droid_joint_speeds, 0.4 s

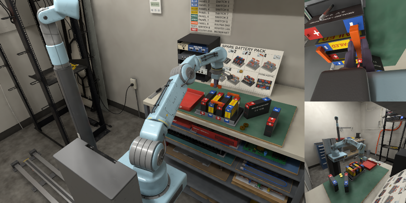R joints -12 64 -35 40 0 99 -130, 758 19 162, 0 -1 -100, 100 -1 0, 10. Torso joints 581. Base. Camera -372 -425 836, 64 55 -54, 60 -79 -9

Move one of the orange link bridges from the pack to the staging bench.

[-0.49, -0.24, -0.09, 0.63, 0.19, -0.38, 0.28, 1.00, 0.000, 0.000, 0.000, 0.000]
